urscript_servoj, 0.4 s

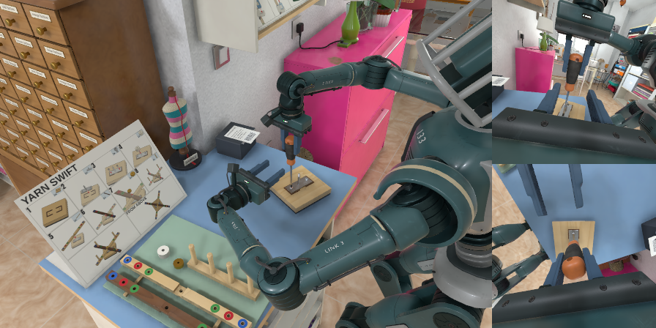R joints 95 -1 -82 70 -88 100 -14, 465 72 205, -1 -1 -100, 100 -6 0, 33. L joints 52 55 -63 83 -16 71 -98, 467 160 181, -9 -100 2, -100 9 0, 50. Torso joints 358. Base. Camera -50 834 909, 52 -57 -64, -77 -64 -6
servoj([1.6580, -0.0260, -1.4258, 1.2287, -1.5348, 1.7492, -0.2469]) # right
rq_move(179) # right
servoj([0.9130, 0.9590, -1.1034, 1.4505, -0.2786, 1.2397, -1.7161]) # left
rq_move(139) # left
set_torso([0.358])
set_base([0.000, 0.000, 0.0000])

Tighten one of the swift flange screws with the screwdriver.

servoj([1.6600, -0.0137, -1.4362, 1.2280, -1.5144, 1.7334, 0.6345]) # right
rq_move(255) # right
servoj([0.9133, 0.9585, -1.1036, 1.4490, -0.2785, 1.2405, -1.7158]) # left
set_base([0.000, 0.000, 0.0001])
